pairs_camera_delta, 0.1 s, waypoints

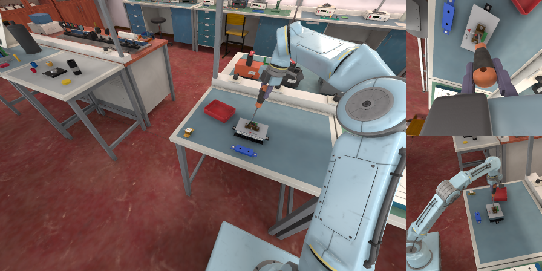R 249 -163 622, -8 67 74, -19 -74 65, 30. Camera 598, 0 -67 -75

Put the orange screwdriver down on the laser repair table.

position x=+46 y=+22 z=-14 rotation rx=-0.8 ry=+1.0 rz=+12.4 grip=-8
